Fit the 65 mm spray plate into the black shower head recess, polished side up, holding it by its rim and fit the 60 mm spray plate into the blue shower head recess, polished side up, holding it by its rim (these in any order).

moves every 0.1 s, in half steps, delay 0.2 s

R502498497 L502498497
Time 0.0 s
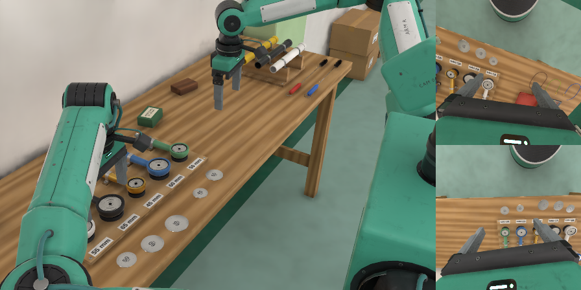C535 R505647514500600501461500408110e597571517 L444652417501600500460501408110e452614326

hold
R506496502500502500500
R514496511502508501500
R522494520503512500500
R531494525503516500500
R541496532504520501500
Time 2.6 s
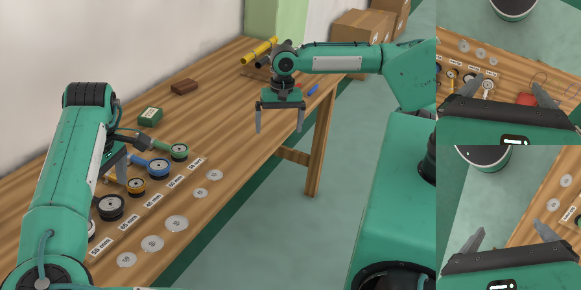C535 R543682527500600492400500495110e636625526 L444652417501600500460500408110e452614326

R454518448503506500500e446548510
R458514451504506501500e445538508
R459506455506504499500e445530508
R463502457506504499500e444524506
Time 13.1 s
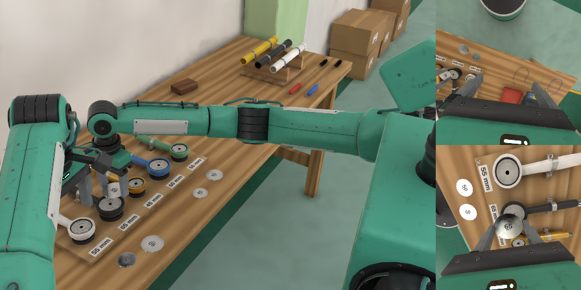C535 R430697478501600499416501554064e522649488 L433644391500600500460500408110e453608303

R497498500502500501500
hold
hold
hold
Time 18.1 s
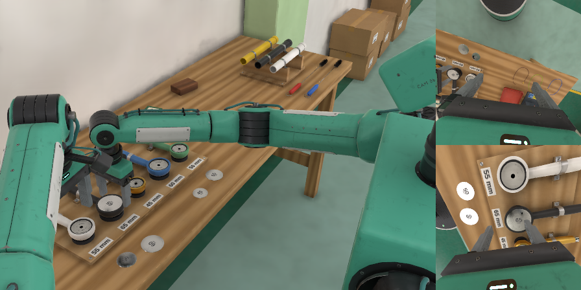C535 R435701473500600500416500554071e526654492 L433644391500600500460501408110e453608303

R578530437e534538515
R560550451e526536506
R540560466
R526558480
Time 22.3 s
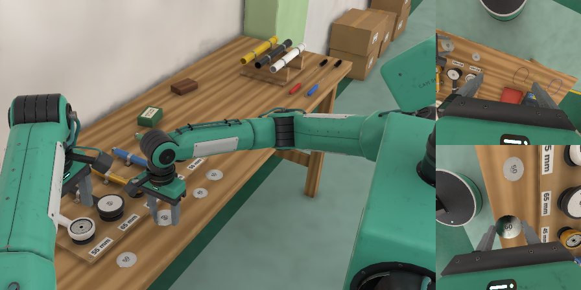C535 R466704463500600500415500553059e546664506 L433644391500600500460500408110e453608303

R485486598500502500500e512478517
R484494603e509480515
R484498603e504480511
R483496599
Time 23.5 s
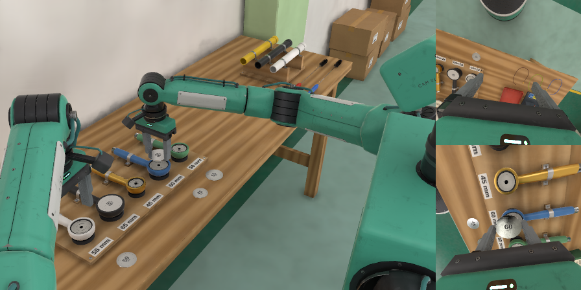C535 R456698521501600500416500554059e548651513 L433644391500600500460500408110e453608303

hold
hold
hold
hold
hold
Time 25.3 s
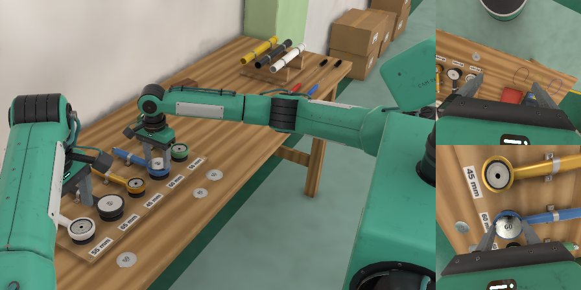C535 R455709523500600500416500554059e548655511 L433644391500600500460500408110e453608303

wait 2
R502498497
R502496497
R504498498
hold
R501500498
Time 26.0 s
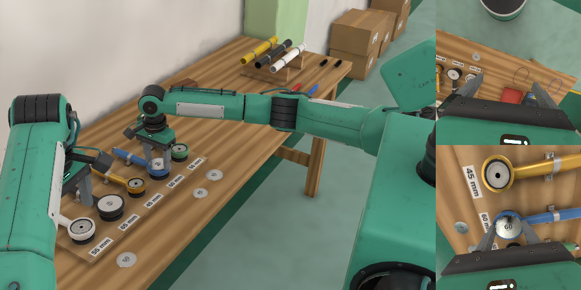C535 R456709523500600500416500554059e548654511 L433644391500600500460500408110e453608303

R501502498
L501498498
hold
hold
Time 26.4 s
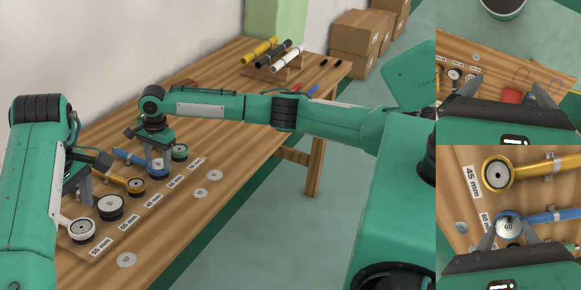C535 R456709523500600501416500554059e548655511 L433644391500600500460500408110e453608303

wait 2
R503502500498500499510
R503502500498500499507
R501502498500500500500
hold
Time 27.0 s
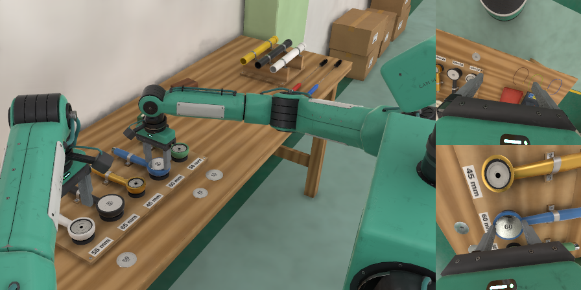C535 R456709523500600500416500554069e548655511 L433644391500600500460500408110e453608303

hold
hold
R501484498500500500519
R501464498
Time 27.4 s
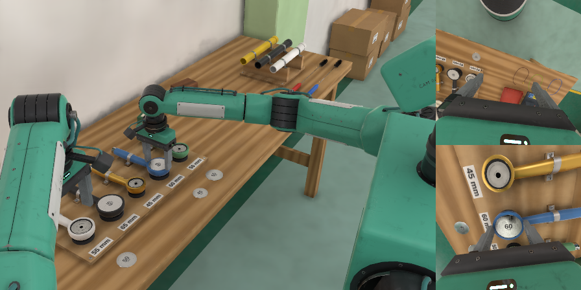C535 R456709523500600500416500554066e548655512 L433644391500600500460500408110e453608303

R505438497
R511424493
R520420488
R529420483
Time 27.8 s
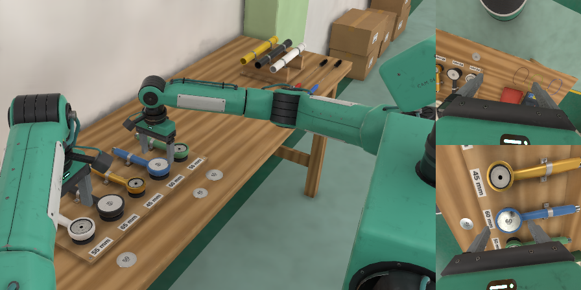C535 R457698522500600500416499554085e549651513 L433644391500600500460500408110e453608303

R535428479e519476518
R536438478
R532448479
R527460483
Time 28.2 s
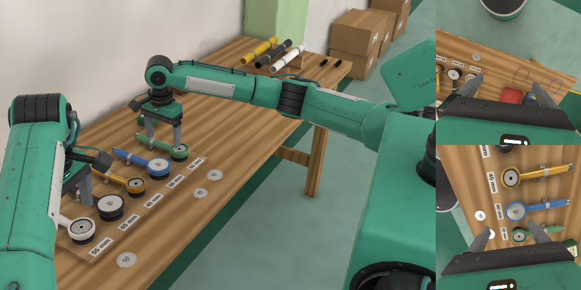C535 R462684519499600500416499554085e553647517 L433644391500600500460500408110e453608303

R514476488
hold
R501498498
hold
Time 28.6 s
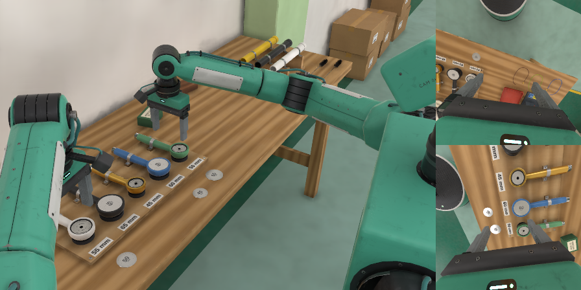C535 R466677516499600500416499554085e557645519 L433644391500600500460500408110e453608303

R501500498500500500484
R493514497
R479532494
R467552494
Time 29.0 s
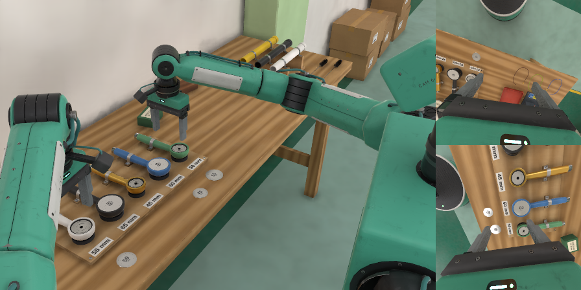C535 R466677516500600500416500554071e556645519 L433644391500600500460500408110e453608303

R459564493
R462570493
R467570494
R479564494e476518478
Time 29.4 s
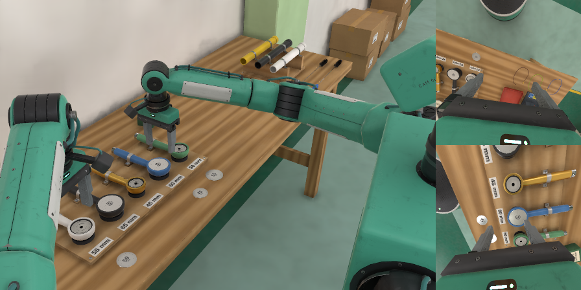C535 R458690515500600500416500554069e551649515 L433644391500600500460500408110e453608303

R490556497
R496544499
R501534498
R502522497
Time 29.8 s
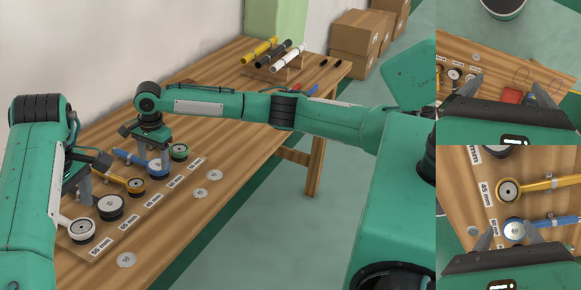C535 R454705515500600500416500554069e547654510 L433644391500600500460500408110e453608303

R501512498
R501508498
R503506500
R506502499
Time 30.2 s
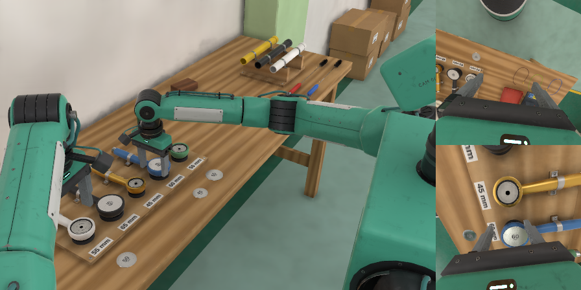C535 R454709515500600500416500554069e547656510 L433644391500600500460500408110e453608303

hold
R507500501
R509500502
hold
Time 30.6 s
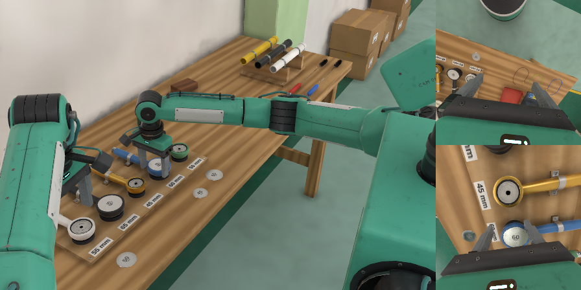C535 R454709514499600500416499554069e548656510 L433644391500600500460500408110e453608303

R507498501
R503484500
R502470504
R505470532
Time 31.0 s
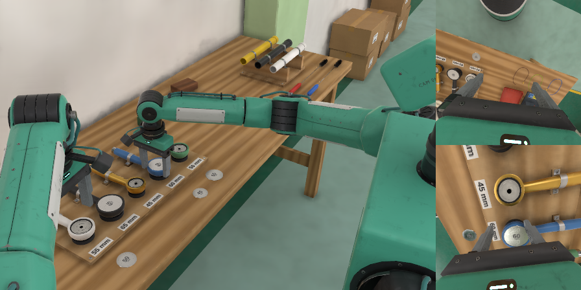C535 R455708515500600500416500554069e548656511 L433644391500600500460500408110e453608303

R511482557
R509490543
hold
hold
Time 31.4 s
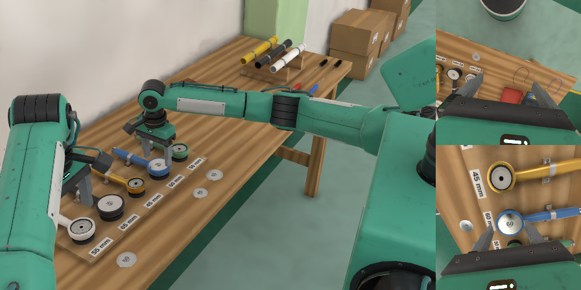C535 R456704523500600500416500554069e549654512 L433644391500600500460500408110e453608303

hold
hold
hold
R501480498500500500516
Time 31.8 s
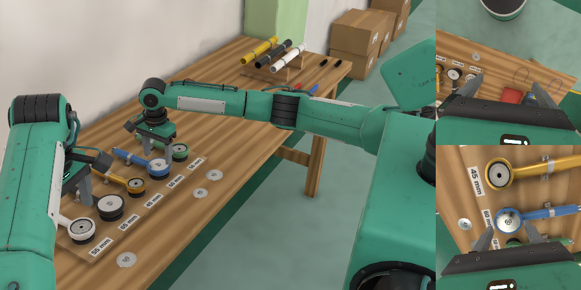C535 R456704523500600500416500554069e549653512 L433644391500600500460500408110e453608303

R501460498
R505440497e492472507
R509428495e497466510
R519418489
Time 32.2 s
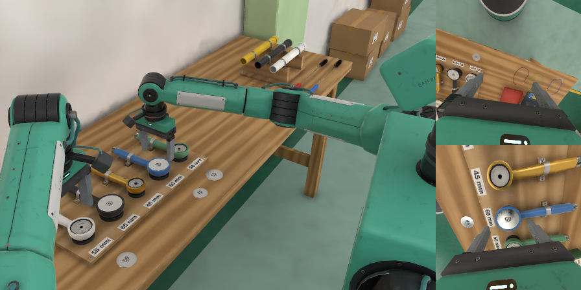C535 R456699523500600500416500554085e548652513 L433644391500600500460500408110e453608303

R531420481
R536428478
R535438479
R531448481
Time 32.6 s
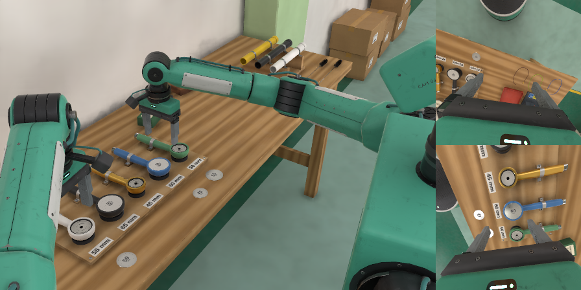C535 R461682521499600500416499554085e551646516 L433644391500600500460500408110e453608303

R527458483e511474512
R514476488
hold
R502500497
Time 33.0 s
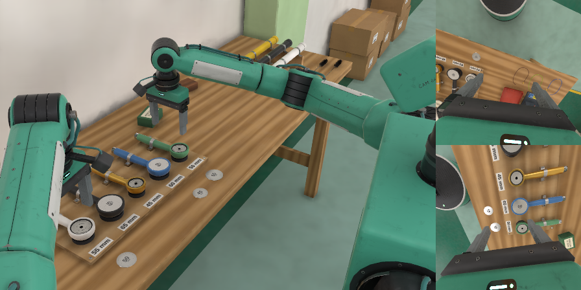C535 R467671517499600500416499554085e556640520 L433644391500600500460500408110e453608303

hold
hold
hold
hold
